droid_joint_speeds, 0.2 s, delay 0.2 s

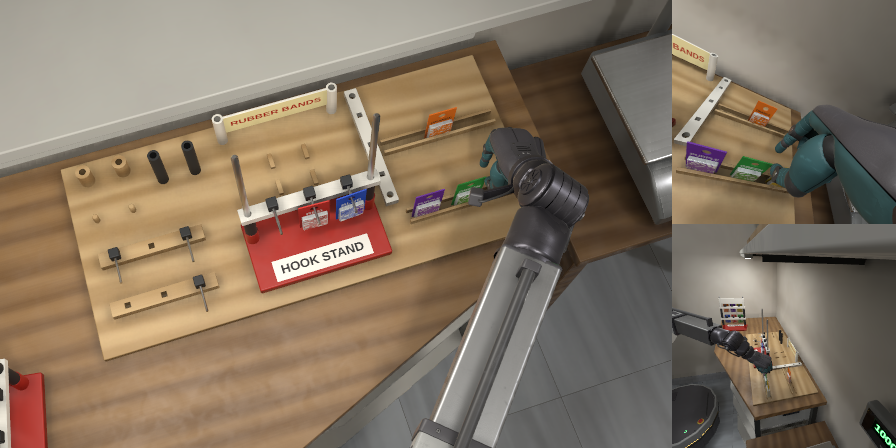R joints 47 90 214 26 -56 -31, 649 -524 125, 11 8 -99, 92 -38 7, 2, tips 14 33 122, 21 63 123, 6 37 86, -9 31 78, -18 32 70. Torso joints 636. Camera 230 -79 1324, 33 -15 -93, -39 -92 1

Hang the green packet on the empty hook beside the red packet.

[0.00, -0.08, 0.004, 0.00, 0.08, -0.02, 0.98, 0.000, 0.000, 0.000, 0.000, -0.009, 0.000, 0.000, 0.000, 0.000, 0.000, 0.000, 0.000, 0.000, 0.000, 0.000, 0.000]
